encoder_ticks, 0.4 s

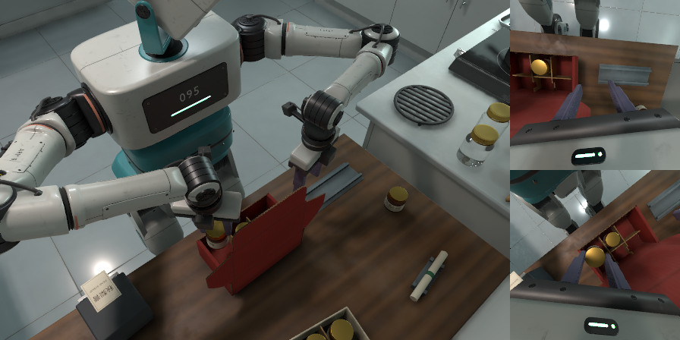R joints 116 34 -111 120 -63 68 -58, 324 -78 157, -15 15 -98, 71 70 0, 47. L joints 93 45 -85 120 -81 98 -92, 355 174 155, -8 4 -100, -21 97 6, 63. Torso joints 349. Base. Camera 731 -290 928, -49 39 -78, 63 78 0
3371,2435,780,3418,1329,2819,1389,47,3104,2562,1076,3417,1127,3167,1006,63,349,0,0,2048

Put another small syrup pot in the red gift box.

3349,2403,773,3404,1306,2795,1404,38,3085,2692,1075,3338,1080,3183,861,66,349,0,0,2048
